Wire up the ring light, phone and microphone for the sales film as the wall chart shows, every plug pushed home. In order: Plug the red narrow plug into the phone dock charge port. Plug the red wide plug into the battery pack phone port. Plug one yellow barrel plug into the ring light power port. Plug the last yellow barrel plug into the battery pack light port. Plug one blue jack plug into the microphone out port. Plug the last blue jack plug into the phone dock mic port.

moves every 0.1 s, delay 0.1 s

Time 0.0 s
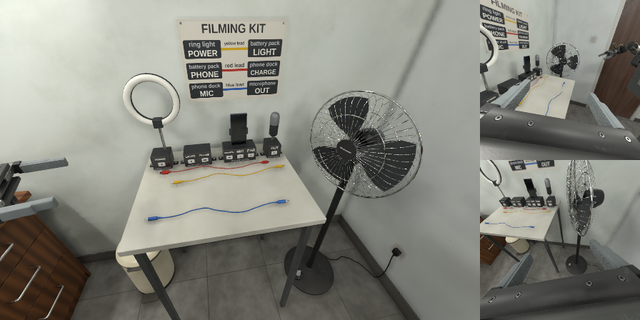C535 R627572311461550577587492549110e645572206 L408567326590507544543511410110e347588235 E486535

hold
R500499500 L500499500
R500495500e500495500 L500495500e500495500
R500489500e500489500 L500489500e500489500
R500484500e500484500 L500484500e500483500
R500480500e500480500 L500480500e500480500
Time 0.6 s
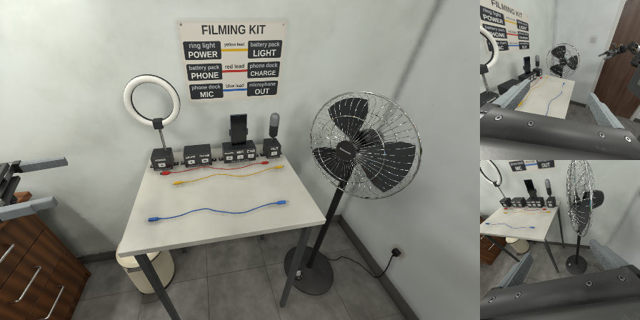C535 R627571311461550577587492549110e645571206 L408567326590507544543511410110e347586235 E486535

R500475500e501476500 L500475500e500477501
R500472500e501474501 L500472500e500476501
R500473500e501475501 L500473500e500476501
R500477500e500477500 L500477500e500477500
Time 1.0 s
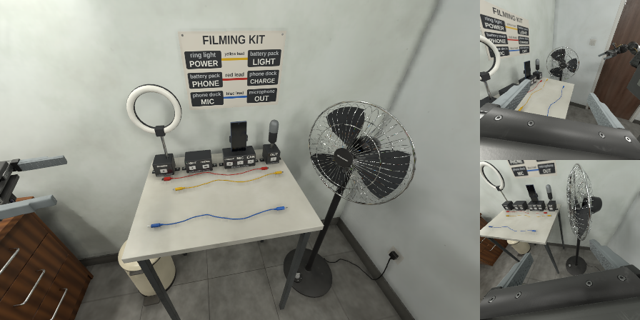C535 R627570311461550577587492549110e645571206 L408566326590507544543511410110e347587235 E486535

R500478500e500477499 L500477500e500477500
R500479500e499479499 L500479500e500478499
R500479499e500479500 L500479500e500479500
R500479500e500479500 L500479500e500479500
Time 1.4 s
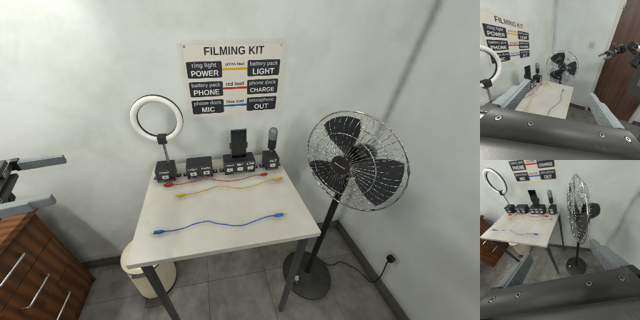C535 R627570311461550577587492549110e645570206 L408566326590507544543511410110e347586235 E486535

R500479500e500479500 L500479500e500479500
R500478500e500479500 L500478500e500479500
R500478500e500479500 L500479500e500479500
R500480500e500479500 L500479500e500479500
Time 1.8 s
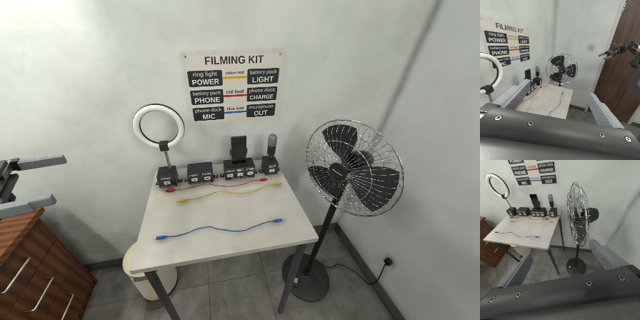C535 R627570311461550577587492549110e645570206 L408565326590507544543511410110e347586235 E486535

R500479500e500479500 L500479500e500479500
R500479500e500480500 L500479500e500479500
R500479500e500479500 L500479500e500479500
R500479500e500479500 L500479500e500479500
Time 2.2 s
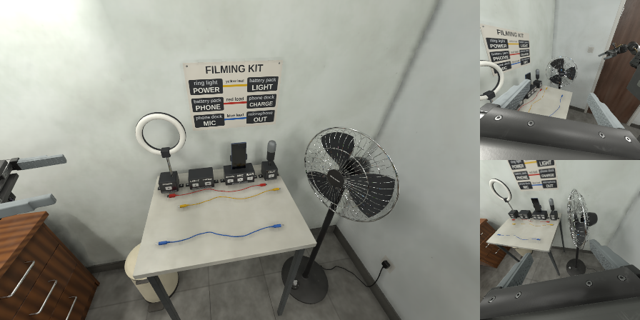C535 R627570311461550577587492549110e645571206 L408565326590507544543511410110e347587235 E486535

R500479500e500479500 L500479500e500480500
R500480500e500481500 L500480499e500481500
R500481500e500481500 L500481500e500481499
R500482500e500482500 L500482500e500481499
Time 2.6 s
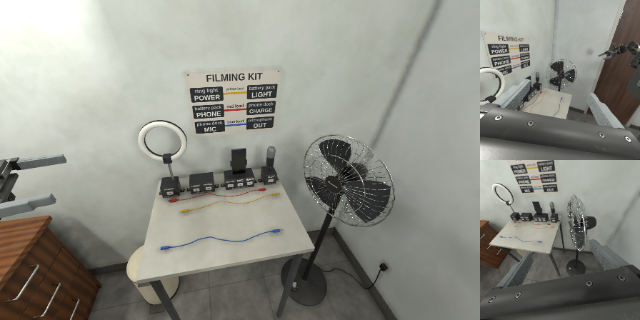C535 R627569311461550577587492549110e645570206 L408565326590507544543511410110e347586235 E486535

R500482500e500482500 L500482500e500481500
R500481500e500481500 L500481500e500481500
R500483500e499482499 L500483500e501482499
R500487500e498485499 L500487500e501483498
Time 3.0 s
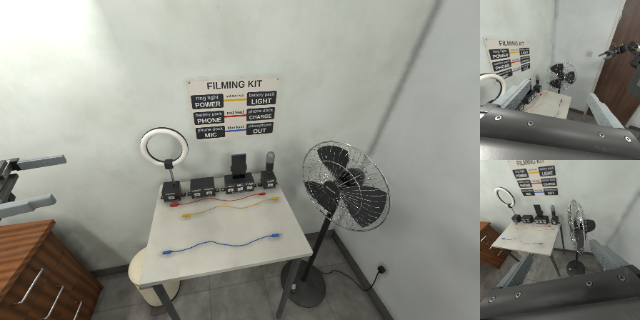C535 R627570311461550577587492549110e645571206 L408566326590507544543512410110e347587235 E486535

R500493500 L500493500
hold
hold
hold
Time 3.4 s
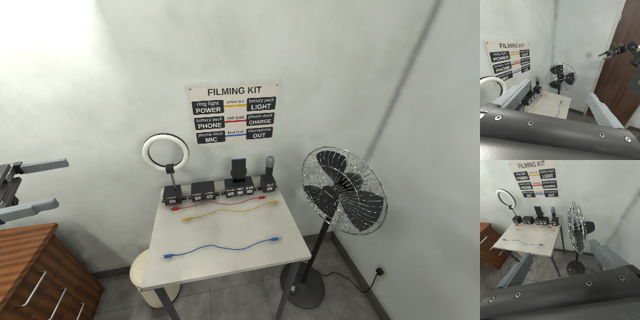C535 R627572311461550577587492549110e645573206 L408568326590507544543511410110e347588235 E486535

hold
hold
R500499499 E502502
E514517
E534542
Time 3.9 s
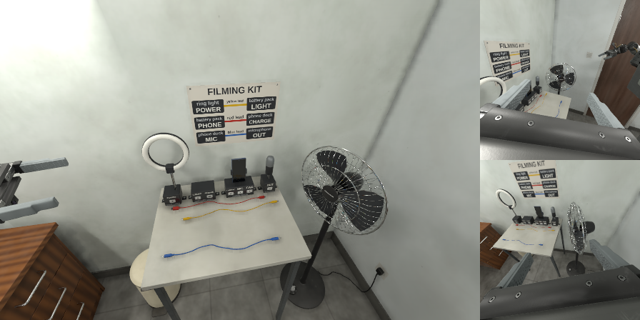C536 R627572311461550578587492549110e645572205 L408567327590507544543511410110e347588235 E486536

E552563
E554566
E539547
hold
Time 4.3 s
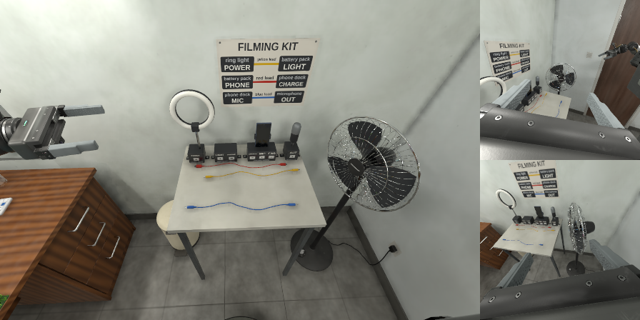C549 R640567287476550584594492532110e637568180 L428563345596507526525511404110e351583267 E497549

hold
hold
hold
hold
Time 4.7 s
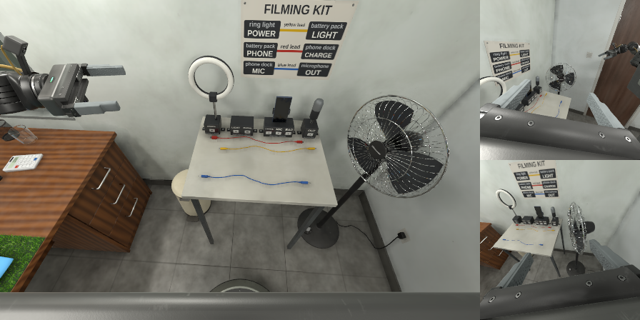C552 R643566281480550585596492527110e635566174 L434561349598507521520511403110e353582274 E500552

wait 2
R500500501
R499499504500499498500
R499497509500497496500
R498495515499496493500e510485509
R497495520499495492500e512480511
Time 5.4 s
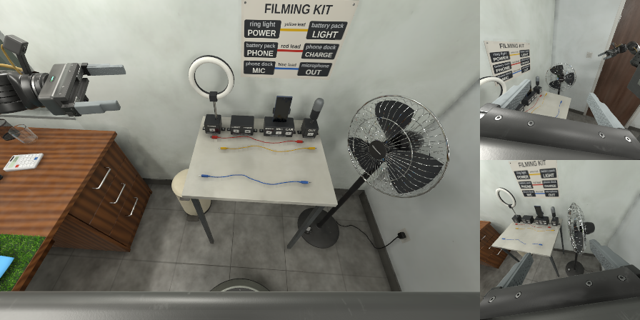C552 R642565283480550584595488530110e637564177 L434561349598507521520512403110e353582275 E500552

R494495525499493490500e514477515
R491495529500492488500e517477519
R487496535500490487500e519474525
R482498540500488487500e522473530
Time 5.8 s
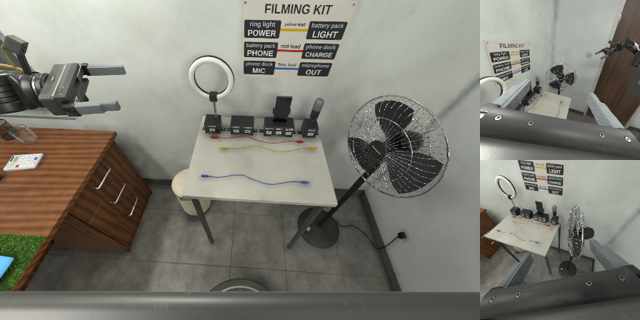C552 R640563294480554581589475539110e644554184 L434561349598507521520511403110e353582274 E500552

R477501545501486487500e522474537
R471506548501485487500e522476544
R464510549502483488500e521480549
R455516550503482490500e519484555
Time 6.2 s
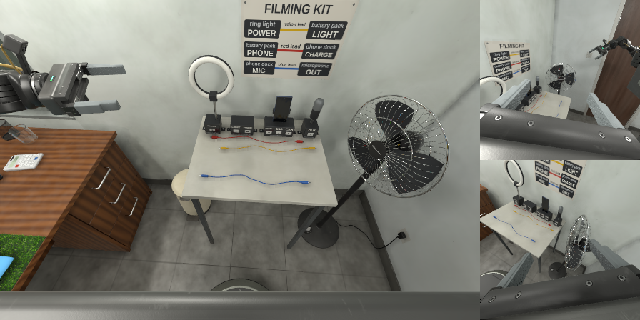C552 R629564312474558577573459555110e653544202 L434561349598507521520512403110e353582274 E500552

R448521548504481493500e517491557
R440526546505481495500e515498561
R436530541505481498500e511508564
R429534535506482501500e507519565
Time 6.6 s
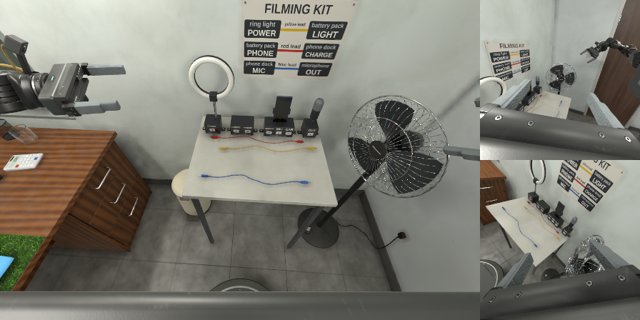C552 R608573331460557572552450569110e659543227 L434561349598507521520512403110e353582274 E500552

R426534530507484504500e503529562
R425533525508487508500e497537559
R427529521508491511500e493547553
R431525518508495514500e488555547
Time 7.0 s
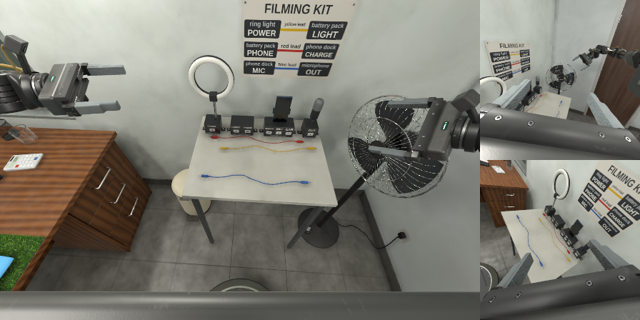C552 R575588344440545566541446574110e658557251 L434561349598507521520511403110e353582274 E500552

R438522517508501517500e482565538
R449519517506507518500e477570528
R461519516503513518500e472573518
R473522514500517518500e468573507
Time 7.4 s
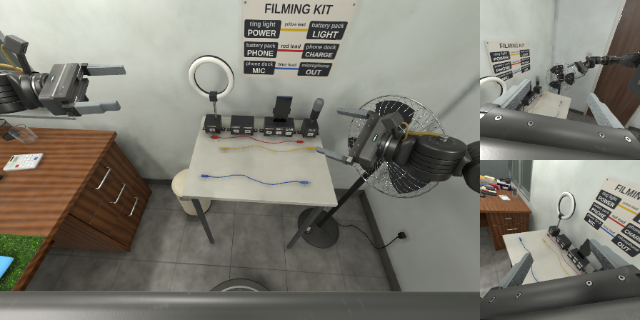C552 R555596350436527572555451568110e650584264 L434562349598507521520511403110e353582274 E500552

R483527510496520517500e465572496
R492534505492523516500e461569487
R500539499488523515500e460563478
R505546493485523513500
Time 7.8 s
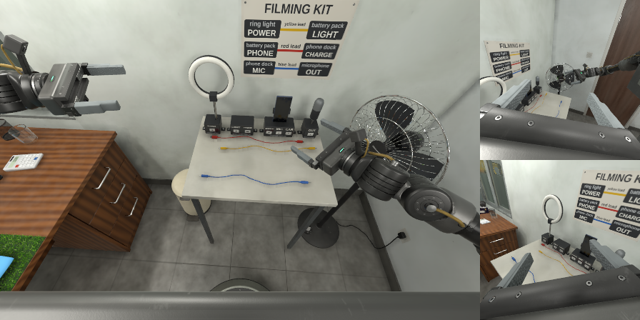C552 R549608354453520586581471551110e635612260 L434562349598507521520511403110e353582274 E500552

R508549488483522511500
R508552482481521510500
R508552477480519509500e459538463
R507550473480517508500e461532462
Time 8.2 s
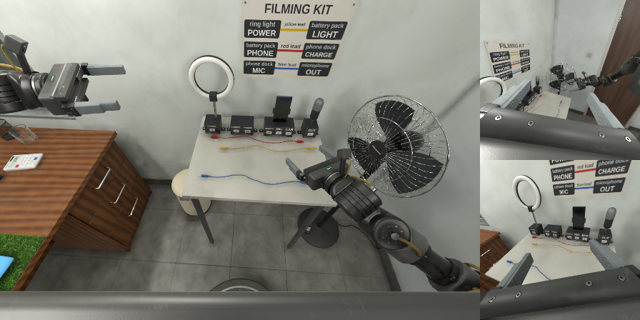C552 R552630347476539589596497527110e619629247 L434561349598507521520511403110e353582274 E500552

R506546472481514507500e464525465
R504541472483512507500e468519468
R503535473485510505500e472515473
R501528476487508504500e476511478
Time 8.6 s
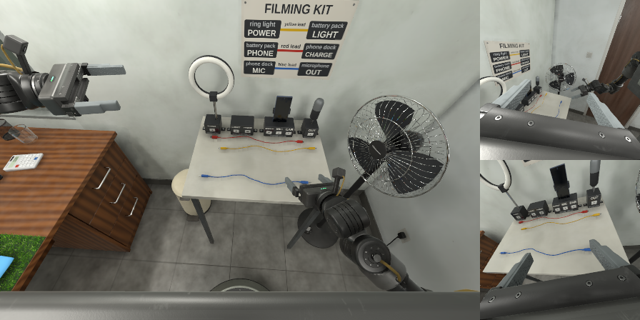C552 R553645337485556582599510511110e607637234 L434561349598507521520511403110e353582274 E500552

R501522481489506503500
R501515487493504502500
R501508493496502501500
hold
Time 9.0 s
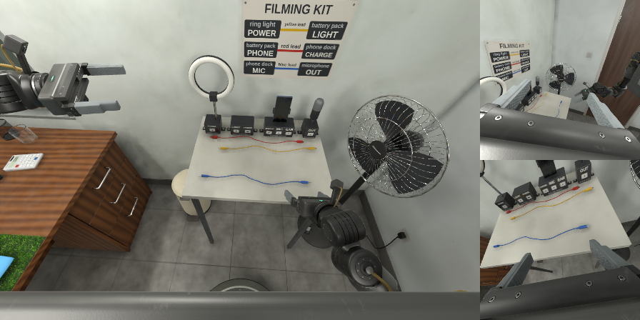C552 R554654330489565575599515502110e603639229 L434561349598507521520511403110e353582274 E500552

hold
L500500500
hold
hold
L501501501
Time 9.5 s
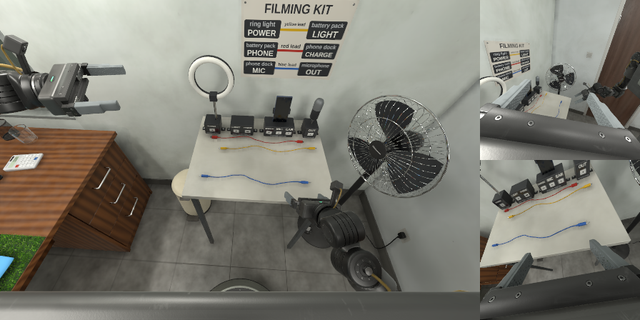C552 R554654330489566574599515502110e603639229 L434561349598507521520511403110e353582274 E500552

L504505504501498500500
L509510509503496499500
L514516514505493499500
L518522519507491499500
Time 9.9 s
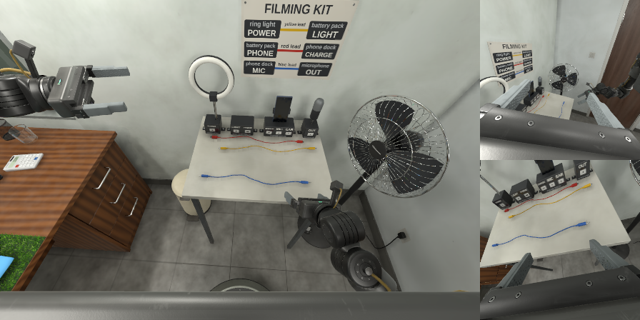C552 R554654330489566574599515502110e603639229 L437565352596505526525515404110e355585275 E500552

L522527522507488498500e511525498
L524531523507484497500e513531495
R500500500 L524533523507481496500e516536492
L521536521505478496500e520541489
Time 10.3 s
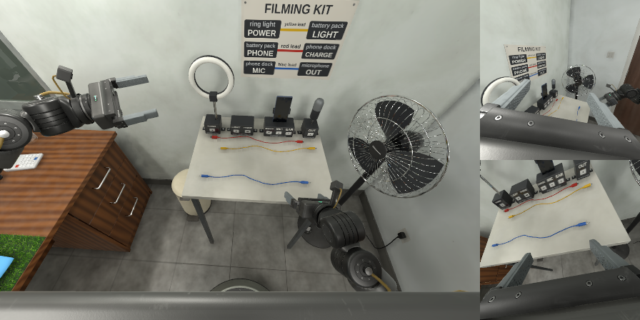C552 R554653330489566574599515502110e603639229 L447578362588497548547523415110e360597274 E500552

L517539519502475496500e523543484
L512542514499473496500e526545479
L506546509495471496500e528545474
L499552501490470496500e529544469
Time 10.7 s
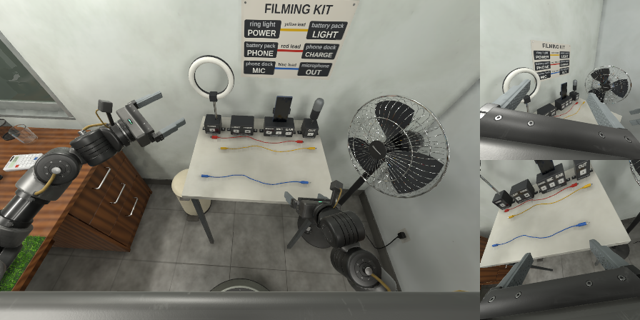C552 R554654330489566574599515502110e603639229 L451596367564496577576518438110e370615266 E500552

L493557492485470496500e530541465
L489562483480471497500e532538461
L487565474476473497500e532533460
L488567464474476497500e531528459
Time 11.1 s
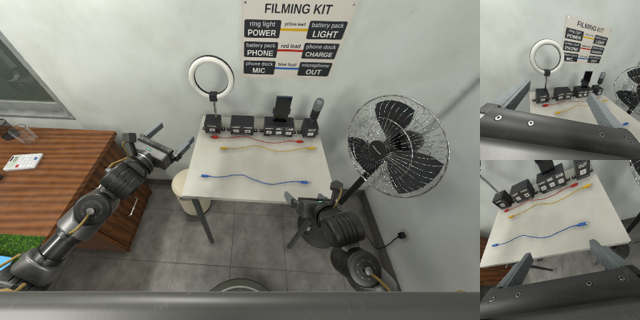C552 R554654330489566574599515502110e603639229 L447621360531518593595501469110e382629252 E500552

L490566457472480497500
L493560453472484497500
L497553452474487497500e526515465
L500545453477490497500e522511470
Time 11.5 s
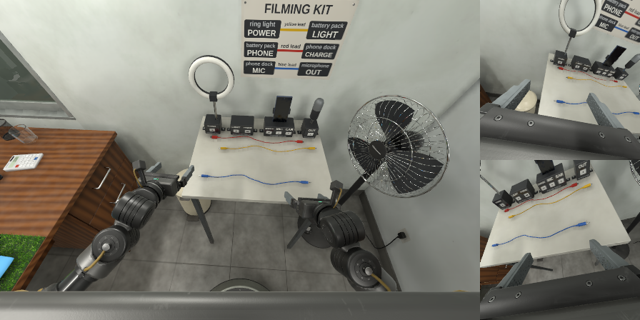C552 R554654330489566574599515502110e603639229 L445642344515547587599490489110e392637236 E500552

L502536459480493497500e518507476
L502526468484495498500e514506482
L501516480490497498500e510504489
L500508490495499499500e505502495
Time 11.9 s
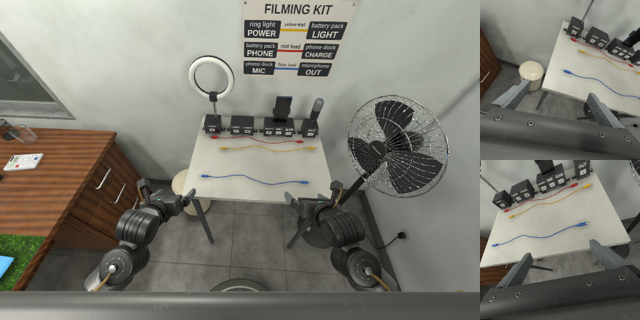C552 R554654330489566574599515502110e603639229 L445653330511565575599485499110e397639229 E500552

Le502500498
Le501500501
Le501500501
Le501500502
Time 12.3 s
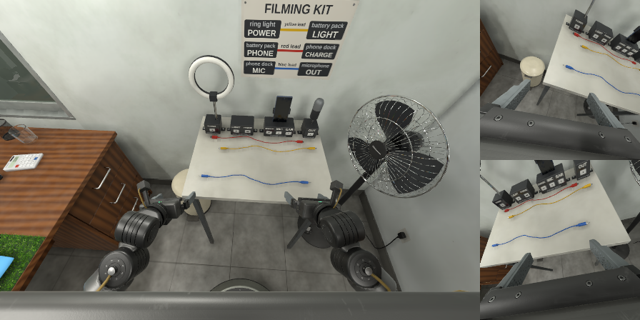C552 R554654330489566574599515502110e603639229 L445654329511566575599485499110e398639228 E500552

Le501500502
Le501500502
B502500498
B510500489
B524499474
L501501503 B539498457
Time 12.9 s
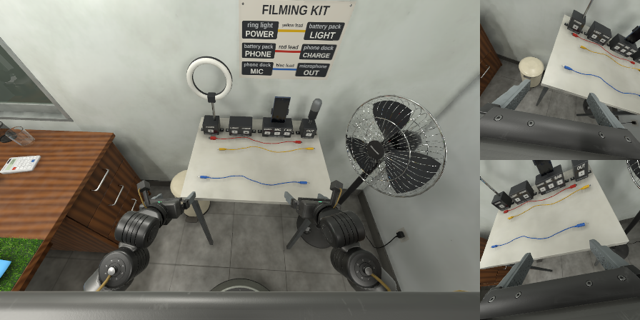C552 R554653331489565575599515502110e603639232 L446653330511565575599485499110e398639230 E500552

R502503505 B551498446
L502503506 B559497439
B561496435
B558497437
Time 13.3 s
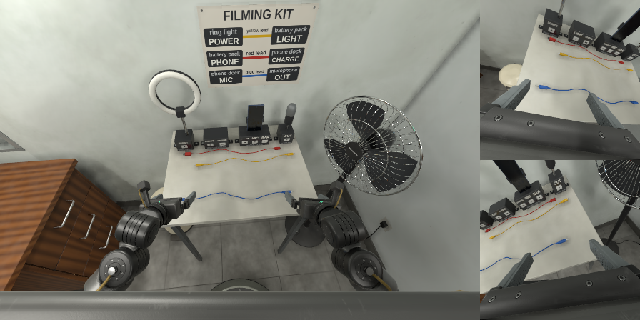C552 R554654329489566574599515501110e604638228 L446654329511566575599485499110e399639227 E500552

B551497447
B540498458
B526499472
L499498497 B512500490
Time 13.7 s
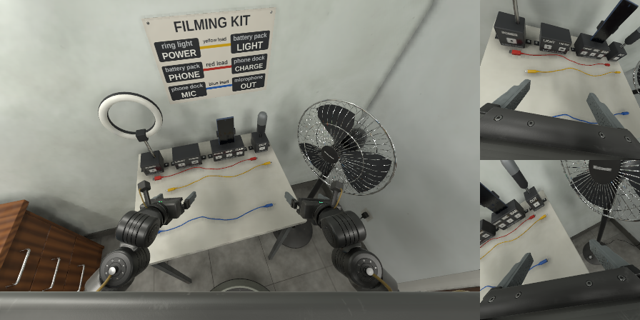C552 R554654329489566574599515502110e603638228 L446654329511566574599485499110e398639226 E500552

R498498497 L498498495
hold
hold
hold
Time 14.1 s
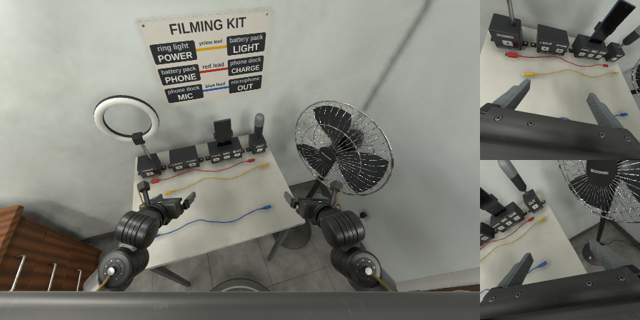C552 R554653330489566574599515502110e603639230 L445654330511565575599485499110e398639229 E500552

R501501502
hold
L500499499
hold
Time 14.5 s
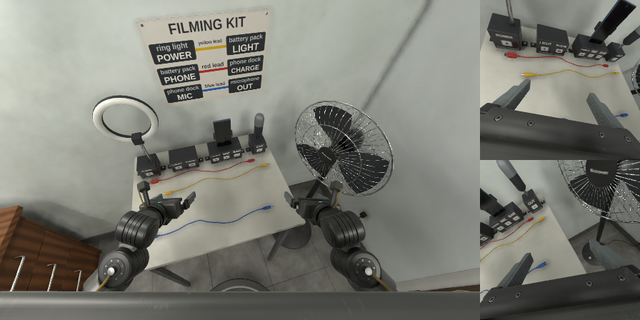C552 R554654330489566574599515502110e602639229 L445654329511566575599485499110e397639228 E500552

hold
L502501502500500500460
L509503508500503501460
L517505515501506502460
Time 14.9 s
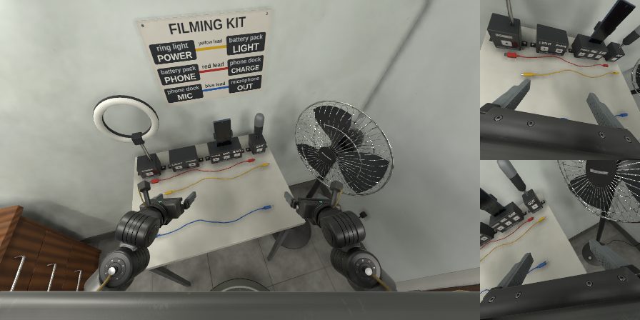C552 R554654330489566574599515502110e602639229 L447654332512566575599486496103e398639229 E500552

L527509526502510503500
L537512533503514503460
L543514538503516503460
L546515539502517503465
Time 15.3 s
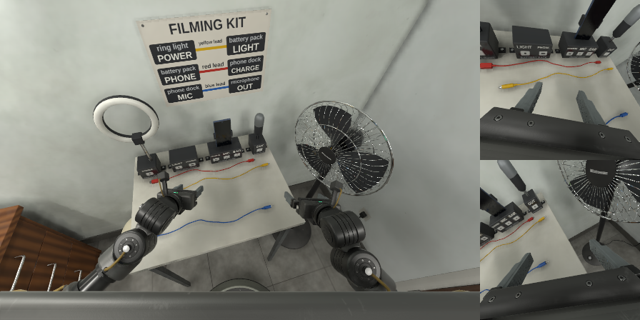C552 R554654330489566574599515502110e603639229 L460659343521564574598490481053e397638246 E500552

L547515539502517504500
L545515538503517504500
L546515539503517504500e529498544
L546515540502517503500e532495544
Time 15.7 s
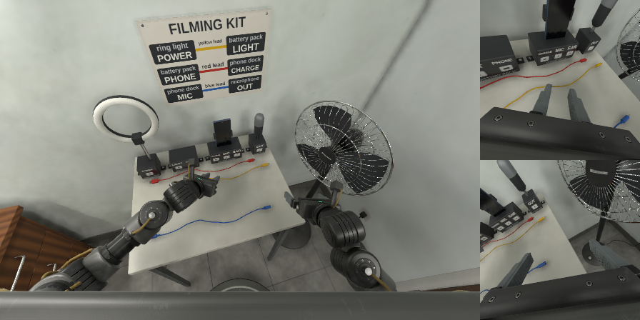C552 R554654330489566574599515502110e602639229 L478665359534562570591497459032e406638265 E500552

L546515540502517502500e533491545
L545514539502517501500e532487545
L543514537502516500500e533484544
L539512534501514499500e533482541
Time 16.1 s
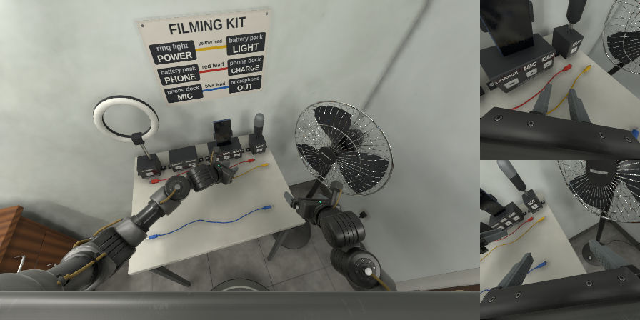C552 R554654330489566574599515501110e602639229 L496671375548561563580500439032e419633283 E500552

L530510526500512499500e527483533
L520506517500508500500
L510503509500504500500
hold
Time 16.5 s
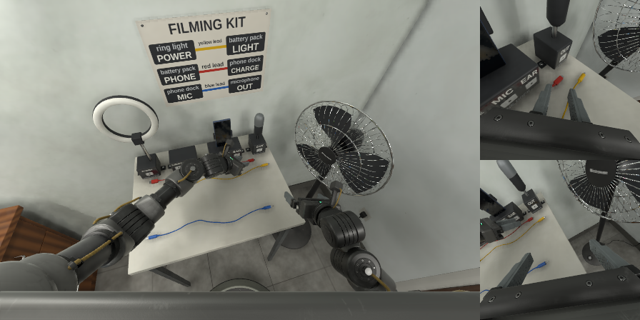C552 R554654330489566574599515502110e602639229 L505674383555561557572500430032e427628293 E500552

hold
L500500500
hold
hold
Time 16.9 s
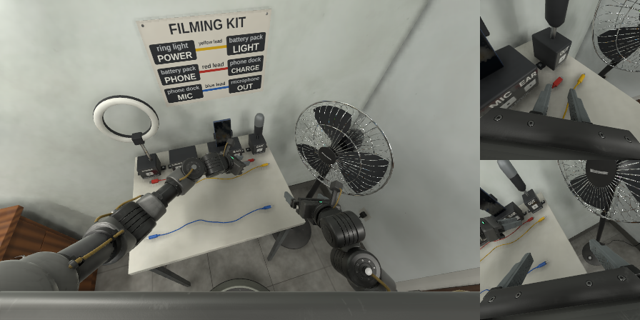C552 R554654330489566574599515502110e603639229 L505674383556561557572500430032e428628293 E500552

hold
L504504505
L508508511
L512513515
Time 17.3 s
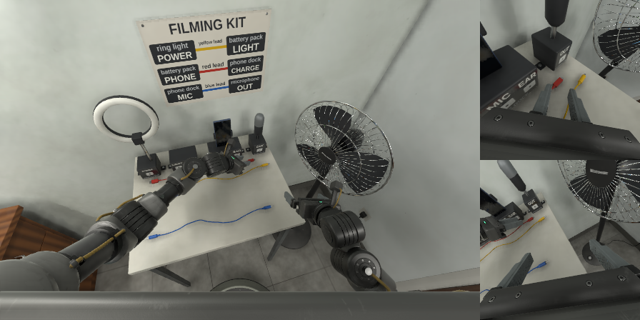C552 R554654330489566574599515502110e603639229 L508676386556561557572500430032e431627295 E500552

L513516516
L512516515501500500500e521485517
L509513512
L505510508
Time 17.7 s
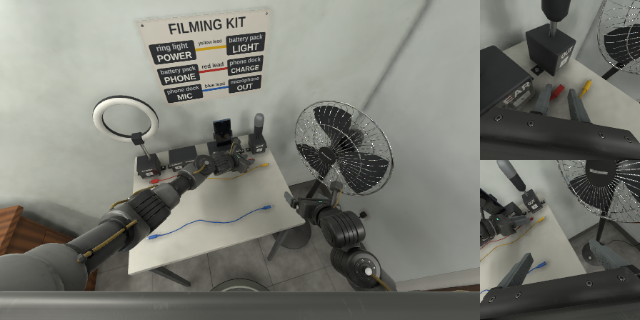C552 R554654330489566574599515502110e602639229 L511682391556560557571500430032e439621301 E500552

L504508504
hold
hold
L500500500
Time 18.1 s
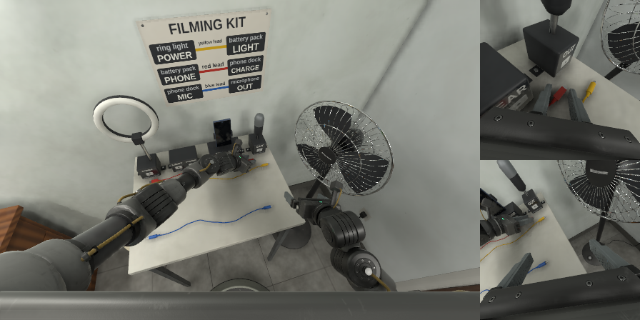C552 R554654330489566574599515502110e602639229 L513684393556560557572500430032e443620303 E500552

hold
hold
L500500500500500500468
hold
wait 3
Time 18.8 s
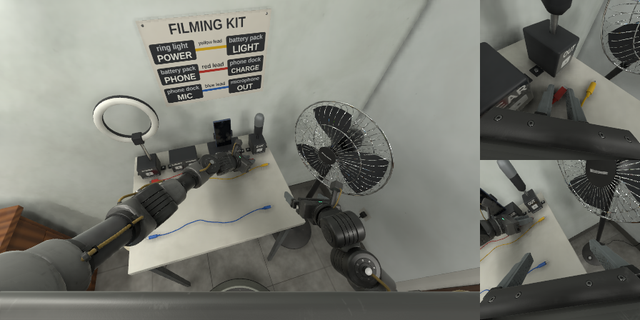C552 R554654330489566574599515502110e602639229 L513684393556560557572500430012e443619303 E500552

hold
L501495497
L503485490
L505478478
